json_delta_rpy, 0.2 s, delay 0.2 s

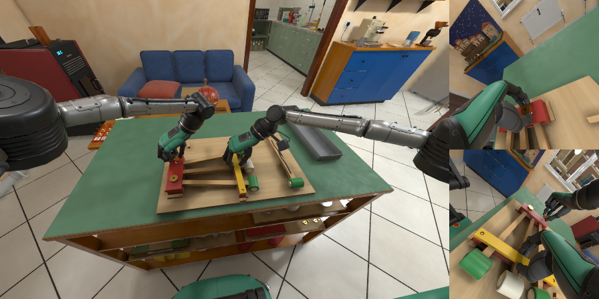R 491 -114 55, 0 5 -100, -1 100 5, 18, tips 15 30 124, 24 63 125, 7 64 125, -10 43 56, -22 42 51. L 533 107 80, 0 4 -100, 22 -98 -4, 19, tips 16 -29 124, 24 -63 125, 6 -64 125, -10 -43 56, -22 -42 51. Base. Head -8 37. Camera 146 -12 484, 70 -11 -71, -14 -99 2

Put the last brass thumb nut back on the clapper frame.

{"right": {"grip": 0.03}, "left": {"position": {"x": 0.8, "y": -0.5, "z": -4.9}, "grip": 0.04}}
